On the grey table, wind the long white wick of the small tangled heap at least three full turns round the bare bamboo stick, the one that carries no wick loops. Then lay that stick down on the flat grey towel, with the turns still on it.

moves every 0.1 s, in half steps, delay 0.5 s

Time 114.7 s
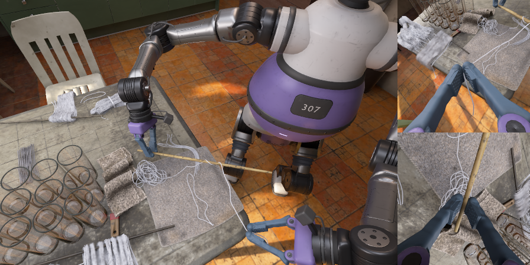C553 R464656345514590460462467413005e465613446 L529630280417548526530501595000e628623322

hold
hold
hold
hold
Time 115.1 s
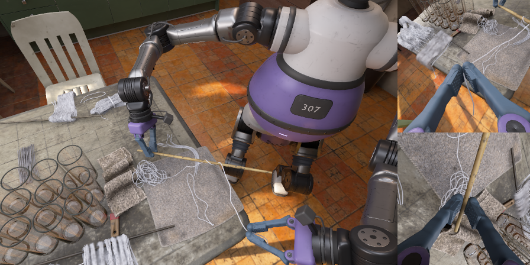C553 R464656345514590460462467413005e465613446 L529630280417548526530501595000e628623322

hold
hold
hold
hold
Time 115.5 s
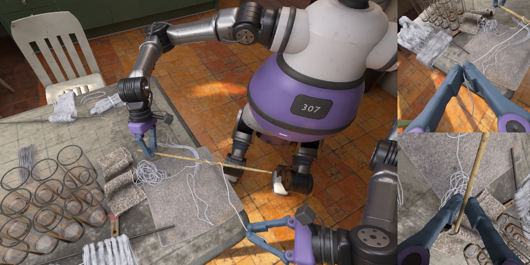C553 R464656345514590460462467413005e465613446 L529630280417548526530501595000e628623322

hold
hold
hold
hold
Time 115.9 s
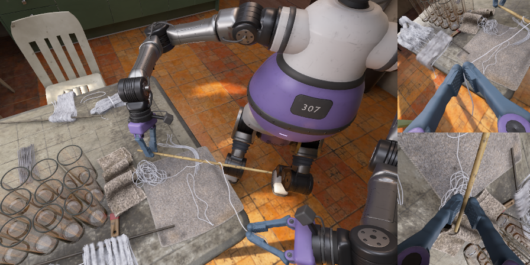C553 R464656345514590460462467413005e465613446 L529630280417548526530501595000e628623322

hold
hold
hold
hold
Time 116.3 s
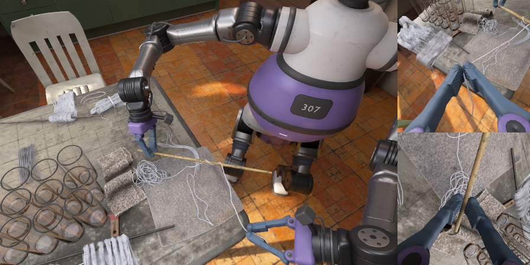C553 R464656345514590460462467413005e465613446 L529630280417548526530501595000e628623322

hold
hold
hold
hold
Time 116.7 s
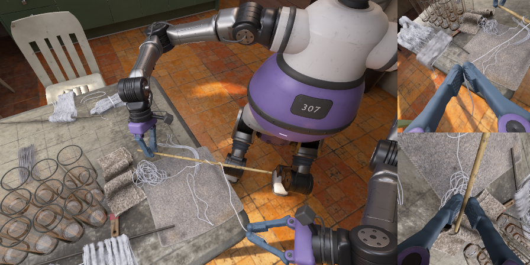C553 R464656345514590460462467413005e465613446 L529630280417548526530501595000e628623322

hold
hold
hold
hold
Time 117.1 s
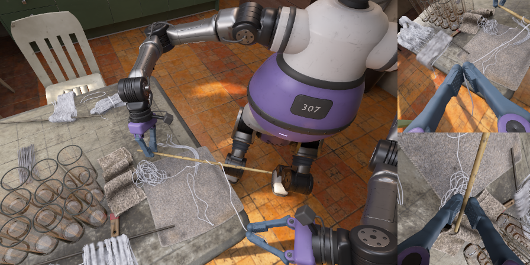C553 R464656345514590460462467413005e465613446 L529630280417548526530501595000e628623322

hold
hold
hold
hold
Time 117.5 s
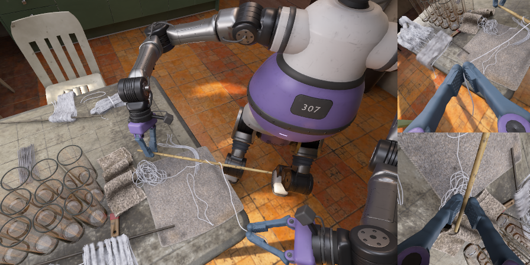C553 R464656345514590460462467413005e465613446 L529630280417548526530501595000e628623322

hold
hold
hold
hold
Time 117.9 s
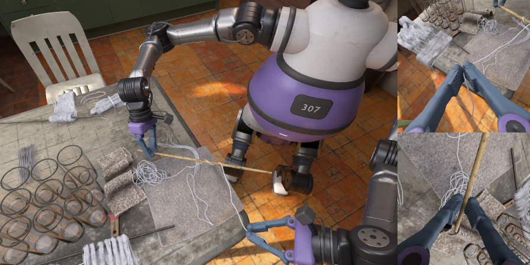C553 R464656345514590460462467413005e465613446 L529630280417548526530501595000e628623322

hold
hold
hold
hold
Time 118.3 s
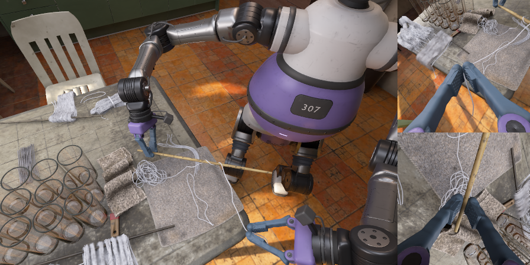C553 R464656345514590460462467413005e465613446 L529630280417548526530501595000e628623322

hold
hold
hold
hold
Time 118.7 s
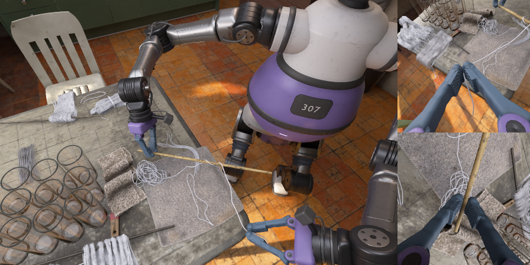C553 R464656345514590460462467413005e465613446 L529630280417548526530501595000e628623322

hold
hold
hold
hold
